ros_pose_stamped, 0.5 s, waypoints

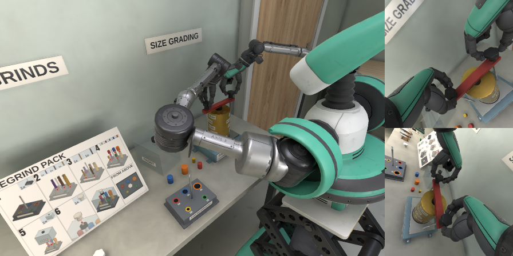R 507 -79 287, 0 0 -100, 57 82 0, 31, tips 15 25 124, 24 72 125, 7 70 125, -10 40 66, -21 39 59. L 504 77 290, 0 1 -100, -98 19 0, 33, tips 15 -24 124, 24 -69 125, 7 -74 125, -10 -40 66, -21 -39 59. Base. Camera -101 621 712, 66 -50 -56, -63 -78 -5
right_pose: {position: {x: 0.5068, y: -0.0795, z: 0.2874}, orientation: {x: 0.298, y: 0.954, z: -0.003, w: 0.000}}
right_gripper: {position: 0.0311}
right_thumb: {thumb_x: 0.0145, thumb_y: 0.0246, thumb_z: 0.1245}
right_index: {index_x: 0.0237, index_y: 0.0719, index_z: 0.1252}
right_middle: {middle_x: 0.0065, middle_y: 0.0695, middle_z: 0.1254}
right_ring: {ring_x: -0.0097, ring_y: 0.0402, ring_z: 0.0658}
right_little: {little_x: -0.0214, little_y: 0.0393, little_z: 0.0594}
left_pose: {position: {x: 0.5037, y: 0.0767, z: 0.2902}, orientation: {x: -0.636, y: 0.772, z: 0.004, w: 0.006}}
left_gripper: {position: 0.0327}
left_thumb: {thumb_x: 0.0152, thumb_y: -0.0236, thumb_z: 0.1241}
left_index: {index_x: 0.0238, index_y: -0.0686, index_z: 0.1254}
left_middle: {middle_x: 0.0067, middle_y: -0.0740, middle_z: 0.1249}
left_ring: {ring_x: -0.0097, ring_y: -0.0398, ring_z: 0.0659}
left_little: {little_x: -0.0215, little_y: -0.0389, little_z: 0.0595}
base: {forward: 0.0000, left: 0.0000, turn_left: 0.000}

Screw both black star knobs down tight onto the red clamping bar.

right_pose: {position: {x: 0.5064, y: -0.0794, z: 0.2860}, orientation: {x: 0.752, y: 0.660, z: 0.000, w: 0.001}}
right_gripper: {position: 0.0133}
right_thumb: {thumb_x: 0.0165, thumb_y: 0.0436, thumb_z: 0.1192}
right_index: {index_x: 0.0229, index_y: 0.0606, index_z: 0.1231}
right_middle: {middle_x: 0.0059, middle_y: 0.0585, middle_z: 0.1222}
right_ring: {ring_x: -0.0096, ring_y: 0.0402, ring_z: 0.0608}
right_little: {little_x: -0.0202, little_y: 0.0398, little_z: 0.0549}
left_pose: {position: {x: 0.5025, y: 0.0782, z: 0.2892}, orientation: {x: -0.139, y: 0.990, z: 0.003, w: 0.003}}
left_gripper: {position: 0.0127}
left_thumb: {thumb_x: 0.0163, thumb_y: -0.0422, thumb_z: 0.1190}
left_index: {index_x: 0.0224, index_y: -0.0586, index_z: 0.1225}
left_middle: {middle_x: 0.0060, middle_y: -0.0648, middle_z: 0.1220}
left_ring: {ring_x: -0.0097, ring_y: -0.0398, ring_z: 0.0617}
left_little: {little_x: -0.0201, little_y: -0.0394, little_z: 0.0556}
base: {forward: -0.0001, left: -0.0001, turn_left: 0.000}
